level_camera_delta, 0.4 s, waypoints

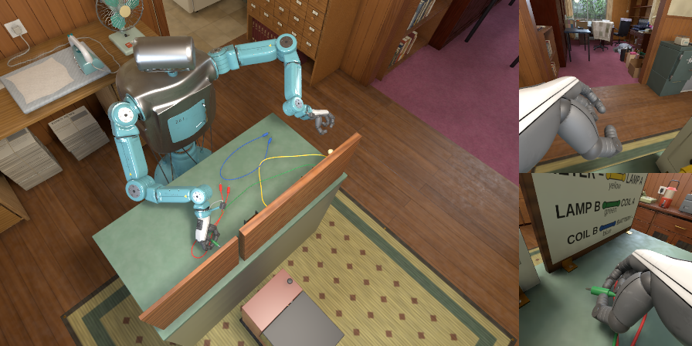R -127 1276 422, 46 86 -24, -49 1 -87, 2, tips 18 34 106, 19 56 108, 6 45 70. L 366 1135 912, 52 71 -48, -68 1 -73, 14, tips 17 -26 107, 17 -68 108, 6 -43 75. Base. Camera 1294, 4 86 51, 100 -4 0

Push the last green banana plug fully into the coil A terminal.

R515419539510510487498t501511495i502490494m500500496 L500500500500500500501t500500500i500500500m500500499 B500500500
